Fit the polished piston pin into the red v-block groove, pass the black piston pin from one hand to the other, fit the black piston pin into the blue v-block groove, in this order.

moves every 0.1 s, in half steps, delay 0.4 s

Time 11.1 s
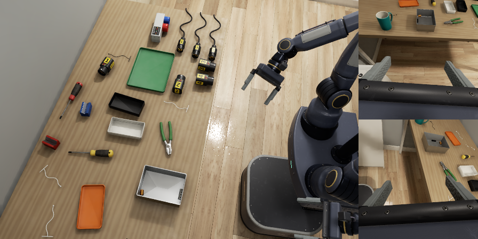C561 R590761425448557436415460534110e682680460 L608754302422558522527501596110e679679351

hold
R500494498 L500494500
R500482498e500482500 L500482500e500482500
R502466500e498464500 L502466498e498464498
R502452500e502456500 L502454498e500456500
R502446498e510460502 L500448500e503460507
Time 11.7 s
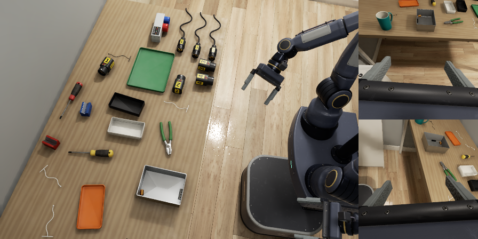C561 R590761425448557436415461534110e682680460 L608754302422558522527501596110e679679351

R500450498e506460501 L500450500e501460504
R500458500e500458500 L502458500e500460500
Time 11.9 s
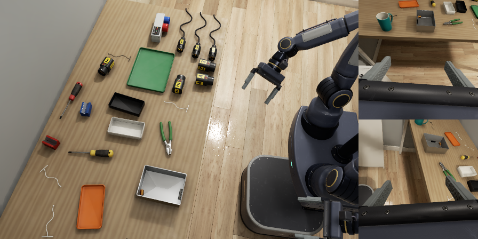C561 R590758425448557436415460534110e683679460 L608751302422558522527501596110e680678351

R500462500e498460500 L502462498e500460498
R500460500e498460500 L500460498e500460498
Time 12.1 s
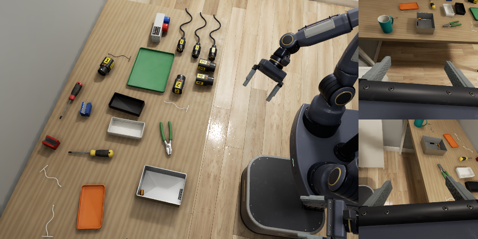C561 R590752425448557436415461534110e683674460 L608745302422558522527501596110e680673351

R502468500e492458499 L500468500e497458493
R502484500e490470498 L500484500e497468491
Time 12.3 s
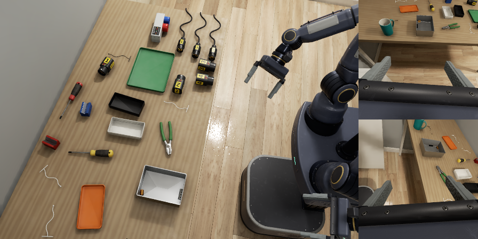C561 R590747425448557436415461534110e684670460 L608740302422558522527501596110e680669352

R500496498
hold
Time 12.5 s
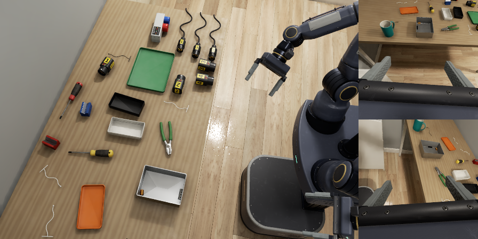C561 R590743425448557436415461534110e684665460 L608736302422558522527501596110e680664352

hold
hold
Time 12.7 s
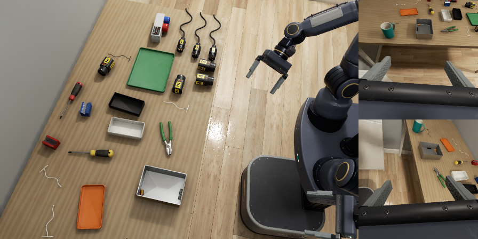C561 R590740425448557436415460534110e683661460 L608733302422558522527501596110e680660352

hold
B503499502
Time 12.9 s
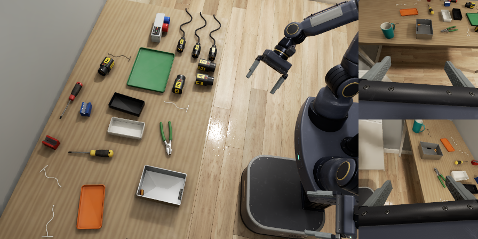C561 R590740425448557436414461534110e682659460 L608733302422558522527501596110e679658351

B509497505
B518495509
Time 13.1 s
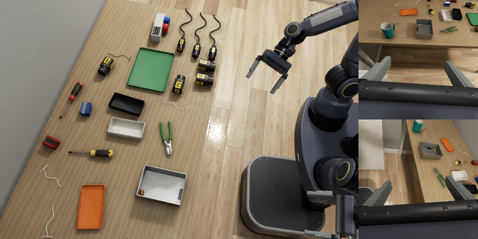C561 R590740425448557436415461534110e682659460 L608733302422558522527501596110e680658351

B526492513
B533490518
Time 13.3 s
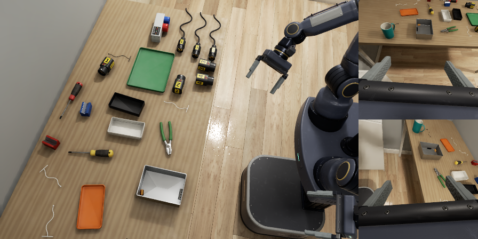C561 R590740425448557436415461534110e683659460 L608733302422558522527501596110e680658351

B539488522
B545487524
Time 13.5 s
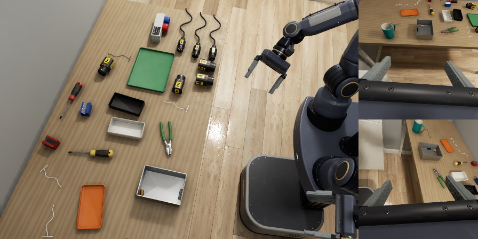C561 R587740425449557436414460533110e680659460 L607733302421558521526501596110e678658352

B551486527
B557484530
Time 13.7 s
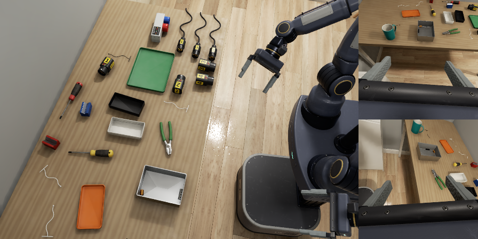C561 R580740425450557434414460531110e674659463 L602733303421558519524501597110e673658354

B560483532
L500500500 B564482534
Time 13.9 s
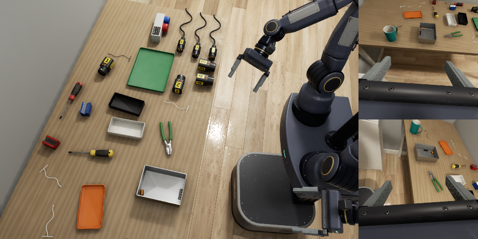C561 R570740426453557433413460528110e663659466 L596733304420558516521501598110e666658357

B565482535
B568481537
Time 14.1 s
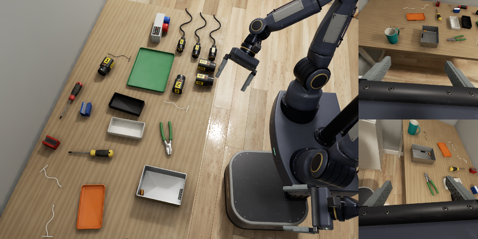C561 R557740426456557431411460524110e649659470 L588733306420558513516501599110e656658361

B567482536
B568481536
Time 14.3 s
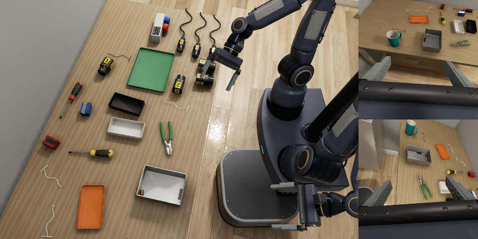C561 R541740425459557429410461520110e631659474 L579733307419558509511501599110e645658366

B565482535
B562482533
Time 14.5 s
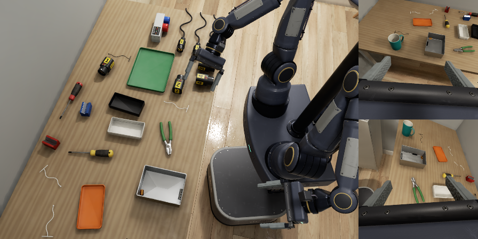C561 R525740423463557426409461515110e613659477 L569733307419558504506501600110e632658369

R504498499 B560483532
B555484530
